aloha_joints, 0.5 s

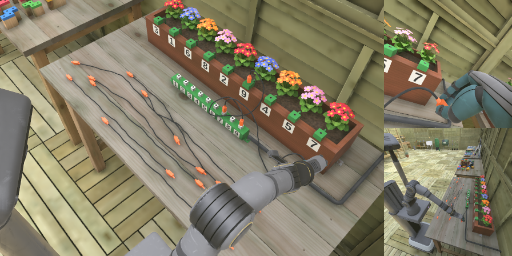R joints 4 26 6 107 39 -12 -17, 621 9 159, 37 16 -92, 88 -37 29, 9, tips 13 26 104, 17 47 105, 3 47 104. Torso joints 565. Base. Camera 9 -147 1035, 41 45 -79, 74 -67 0
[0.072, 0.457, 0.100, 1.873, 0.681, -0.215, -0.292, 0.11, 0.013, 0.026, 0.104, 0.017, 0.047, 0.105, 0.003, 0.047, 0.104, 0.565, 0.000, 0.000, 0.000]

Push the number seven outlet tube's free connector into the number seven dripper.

[0.007, 0.400, 0.258, 1.910, 0.819, -0.471, 0.029, 0.00, 0.015, 0.036, 0.101, 0.017, 0.039, 0.103, 0.003, 0.045, 0.103, 0.565, 0.000, 0.000, 0.000]
